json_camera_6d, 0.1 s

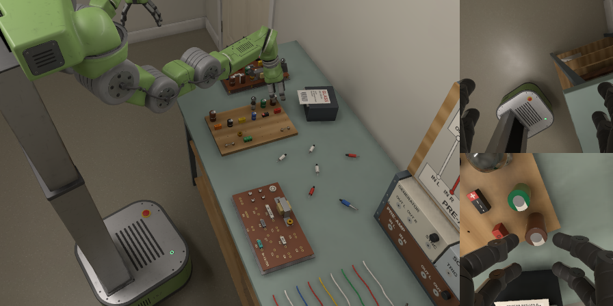R 186 -227 1549, 26 62 74, 4 -78 63, 35, tips 19 -26 147, 18 25 147, -18 26 147, -18 -25 147. L -361 -541 1653, 1 63 78, 100 1 -2, 126, tips 18 74 147, 18 -74 147, -18 -74 147, -18 74 147. Base. Camera 1124, -1 -63 -77
{"right": {"position": [0.186, -0.227, 1.549], "rotation": [-0.965, 0.134, 0.227, 0.041, -0.775, 0.630], "gripper": 0.035, "thumb": [0.019, -0.026, 0.147], "index": [0.018, 0.025, 0.147], "middle": [-0.018, 0.026, 0.147], "ring": [-0.018, -0.025, 0.147]}, "left": {"position": [-0.361, -0.541, 1.653], "rotation": [0.024, -0.775, 0.631, 1.000, 0.015, -0.019], "gripper": 0.126, "thumb": [0.018, 0.074, 0.147], "index": [0.018, -0.074, 0.147], "middle": [-0.018, -0.074, 0.147], "ring": [-0.018, 0.074, 0.147]}, "base": [0.000, 0.000, 0.000]}

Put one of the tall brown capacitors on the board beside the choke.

{"right": {"position": [0.187, -0.221, 1.557], "rotation": [-0.964, 0.135, 0.227, 0.040, -0.775, 0.630], "gripper": 0.035, "thumb": [0.019, -0.026, 0.147], "index": [0.018, 0.026, 0.147], "middle": [-0.018, 0.026, 0.147], "ring": [-0.018, -0.024, 0.147]}, "left": {"position": [-0.361, -0.541, 1.653], "rotation": [0.024, -0.775, 0.631, 1.000, 0.015, -0.019], "gripper": 0.126, "thumb": [0.018, 0.074, 0.147], "index": [0.018, -0.074, 0.147], "middle": [-0.018, -0.074, 0.147], "ring": [-0.018, 0.074, 0.147]}, "base": [0.000, 0.000, 0.000]}
